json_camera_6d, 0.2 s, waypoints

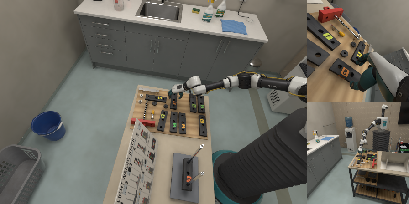R 169 -38 1264, -5 52 85, -99 -14 2, 59, tips 16 10 124, 24 84 125, 7 84 125, -10 41 66, -21 39 60. Base. Camera 1048, 7 -59 -80
{"arm": {"position": [0.169, -0.038, 1.264], "rotation": [-0.127, 0.843, -0.522, -0.990, -0.136, 0.021], "gripper": 0.059, "thumb": [0.016, 0.010, 0.124], "index": [0.024, 0.084, 0.125], "middle": [0.007, 0.084, 0.125], "ring": [-0.010, 0.041, 0.066], "little": [-0.021, 0.039, 0.060]}, "base": [0.000, 0.000, 0.000]}

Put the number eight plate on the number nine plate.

{"arm": {"position": [0.170, -0.040, 1.270], "rotation": [-0.130, 0.843, -0.522, -0.990, -0.141, 0.020], "gripper": 0.059, "thumb": [0.015, 0.010, 0.124], "index": [0.024, 0.085, 0.125], "middle": [0.007, 0.085, 0.125], "ring": [-0.010, 0.041, 0.065], "little": [-0.021, 0.039, 0.060]}, "base": [0.000, 0.000, 0.000]}
